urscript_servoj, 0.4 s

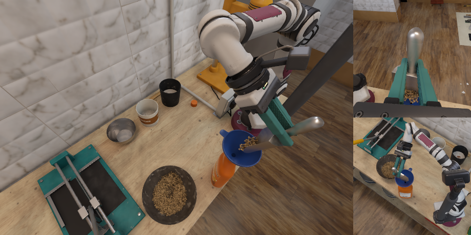R joints -35 18 69 -6 143 32, 166 329 463, -67 42 -61, 61 78 -14, 17. Camera 398 493 749, -1 -58 -81, -100 0 2
servoj([-0.6050, 0.3162, 1.1961, -0.0981, 2.4971, 0.5502])
rq_move(201)

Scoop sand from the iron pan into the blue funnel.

servoj([-0.5865, 0.3099, 1.2142, -0.0906, 2.5034, 0.5243])
rq_move(254)
